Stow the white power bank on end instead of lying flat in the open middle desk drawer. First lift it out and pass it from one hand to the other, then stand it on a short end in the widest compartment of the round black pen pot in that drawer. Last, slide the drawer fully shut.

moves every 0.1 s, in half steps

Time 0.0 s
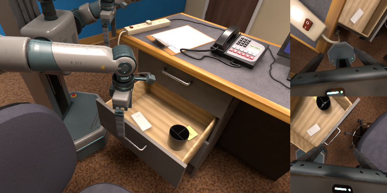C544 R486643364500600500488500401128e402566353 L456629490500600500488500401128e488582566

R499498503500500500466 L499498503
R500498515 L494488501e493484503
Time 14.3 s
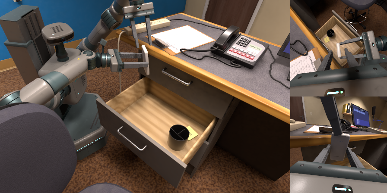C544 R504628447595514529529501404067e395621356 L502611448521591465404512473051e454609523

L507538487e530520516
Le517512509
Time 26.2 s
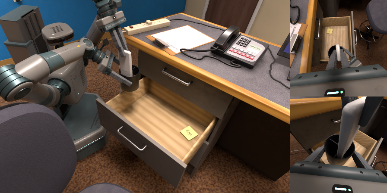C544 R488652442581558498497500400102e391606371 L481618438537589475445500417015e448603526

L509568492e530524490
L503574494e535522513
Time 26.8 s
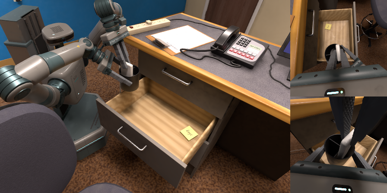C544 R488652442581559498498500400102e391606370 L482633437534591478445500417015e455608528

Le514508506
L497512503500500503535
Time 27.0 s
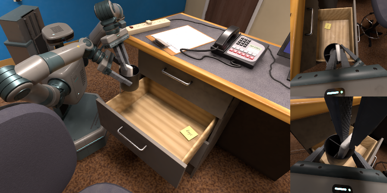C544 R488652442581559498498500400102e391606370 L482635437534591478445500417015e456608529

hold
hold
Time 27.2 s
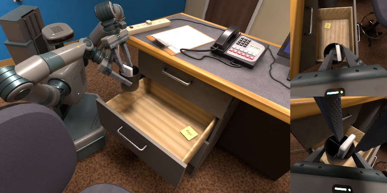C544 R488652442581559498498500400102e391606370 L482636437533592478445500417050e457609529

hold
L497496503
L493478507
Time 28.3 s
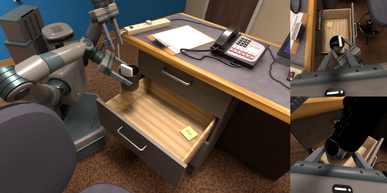C544 R488652442581559498498500400102e391606370 L468611451533592477445499417050e444598535

L452446554
L472468534
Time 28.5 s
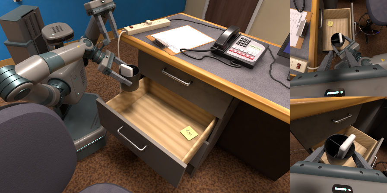C544 R488652442581559498498500400102e391606370 L464606456533592478445500417050e442596538

hold
hold
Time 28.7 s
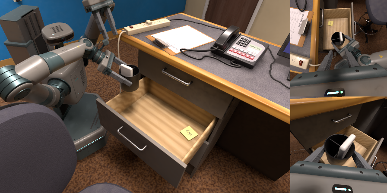C544 R488652442581559498498501400102e391606370 L463605457533592478445500417050e441595539

hold
hold
hold
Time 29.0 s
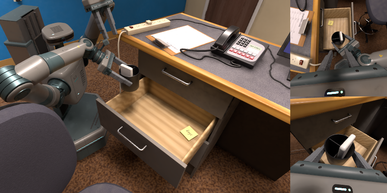C544 R488652442581559498498501400102e391606370 L462605458533592478445500417050e441595539

R520516486500504500500
R544538468500506500500
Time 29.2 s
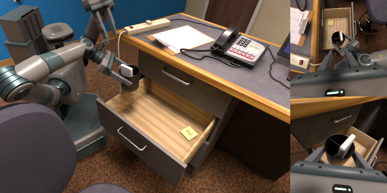C544 R488652442581559498497501400102e391606370 L462605458533592478445500417050e441595539

R569560448500510500500
R585572438500510500500e564536479
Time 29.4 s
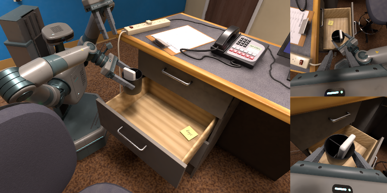C544 R491655439581559497496501400102e394608369 L462605458533592478445500417050e441595539

R591574432499512499500e571540478
R594576430499512499500
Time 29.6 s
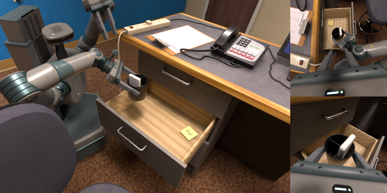C544 R498661434581559495493501400102e399611367 L462605458533592478445500417050e441595539

R595576428499514499500
R596576430499514499500
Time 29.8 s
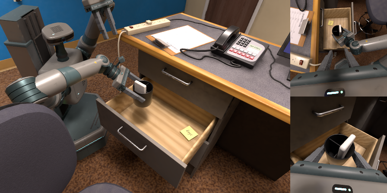C544 R507669428580559491489501401102e405614366 L462605458533592478445500417050e441595539

R598576428500514500500
R596576430500512500500e571550489
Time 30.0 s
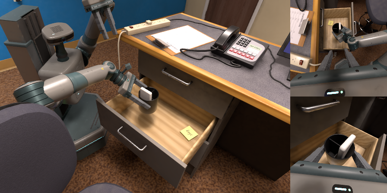C544 R515675422580559488485501401102e410617365 L462605458533592478445500417050e441595539

R598576428499512499500e571552489
R598576428499512499500e571554492
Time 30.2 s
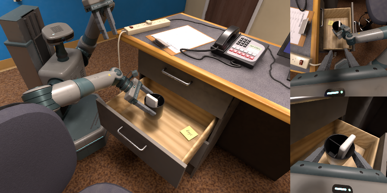C544 R523681417579559486482501402102e415621364 L462605458533592478445500417050e441595539

R598576428499514499500e571552497
R598576428499514499500
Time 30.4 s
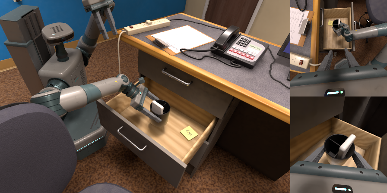C544 R528686412579559484480501402102e420625363 L462605458533592478445500417050e441595539

R598576428499514499500
R596574430499512499500
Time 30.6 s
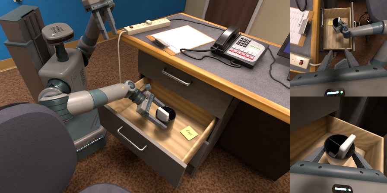C544 R538694405578559480475501403102e426628364 L462605458533592478445500417050e441595539

R592570431499512499500
R585566438500510500500
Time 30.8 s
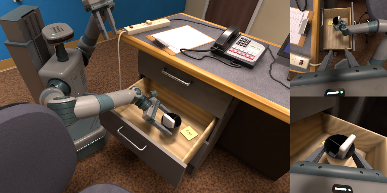C544 R545700400578559478472500404102e431632364 L462605458533592478445500417050e441595539

R565556452499508499500
R545548469499506499500
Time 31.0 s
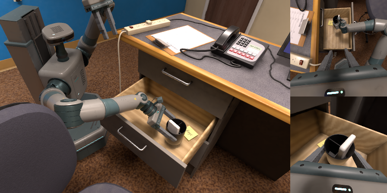C544 R551705395577559476469501405102e435636365 L462605458533592478445500417050e441595539

R526542483
R513538493
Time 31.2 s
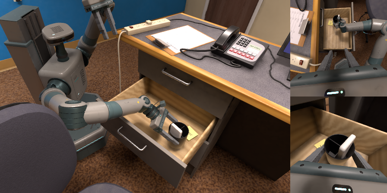C544 R554708394577559475468500405102e437638365 L462605458533592478445500417050e441595539

R503526497
R500514500500500500520
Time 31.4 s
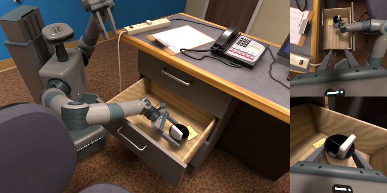C544 R555712393577559474468500405102e439640365 L462605458533592478445500417050e441595539

hold
hold
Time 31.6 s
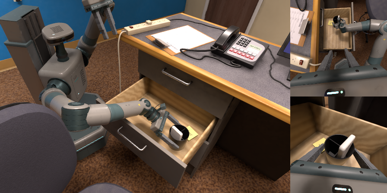C544 R555712393577559474468500405122e439640365 L462605458533592478445500417050e441595539

hold
R496496501
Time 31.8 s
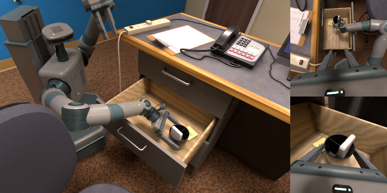C544 R555712393577559474468500405122e439640365 L462605458533592478445500417050e441595539

R477482508
R455464517
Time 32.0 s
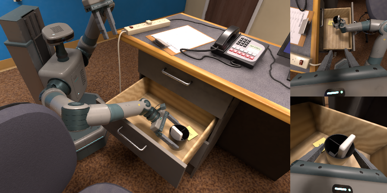C544 R555712393577559474468500405122e438640365 L462605458533592478445500417050e441595539

R431444524
R416434529
